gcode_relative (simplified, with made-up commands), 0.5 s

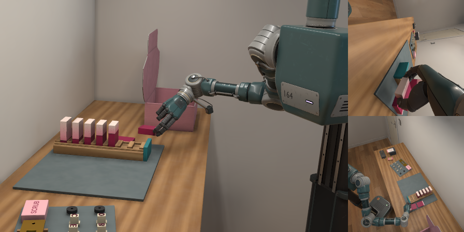R 185 -597 79, 59 -29 -75, 53 84 9, 52, tips 15 14 124, 24 82 125, 6 81 125, -10 42 56, -22 41 51. Base. Camera 877 854 592, -44 -85 -28, -89 45 5

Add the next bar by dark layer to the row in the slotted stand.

G91 G1 X8.1 Y-2.6 Z33.5 A21.0 B-16.7 C-22.0 S37.0
